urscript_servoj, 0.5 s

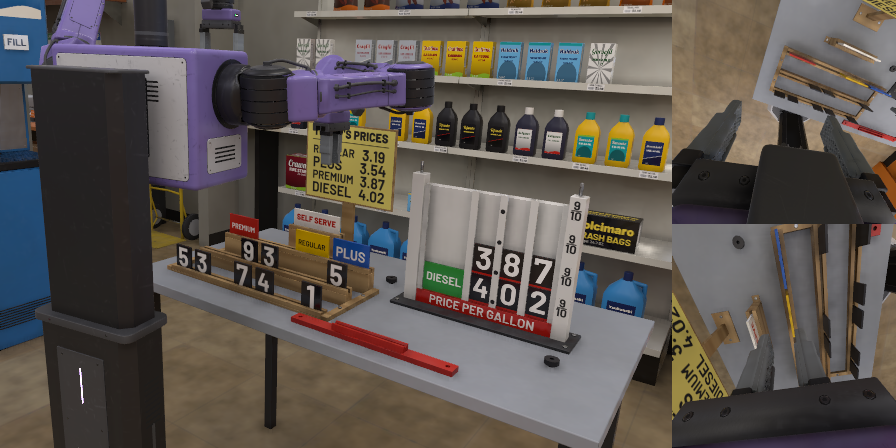R joints 97 48 87 105 -48 -112 14, 492 -177 324, 0 0 -100, -98 17 0, 26. L joints 153 16 33 72 10 -112 61, 530 180 564, 0 0 -100, 0 -100 0, 94. Torso joints 821. Base. Camera -872 -810 558, 88 39 -26, 42 -91 4
servoj([1.6961, 0.8301, 1.5245, 1.8257, -0.8391, -1.9535, 0.2359]) # right
rq_move(183) # right
servoj([2.6683, 0.2710, 0.5809, 1.2580, 0.1669, -1.9473, 1.0689]) # left
rq_move(0) # left
set_torso([0.821])
set_base([0.000, 0.000, 0.0000])

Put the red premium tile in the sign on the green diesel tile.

servoj([1.5751, 0.4200, 1.5026, 1.5706, -0.9976, -1.8157, 0.3233]) # right
servoj([2.6682, 0.2734, 0.5806, 1.2642, 0.1622, -1.9402, 1.0666]) # left
set_torso([0.823])
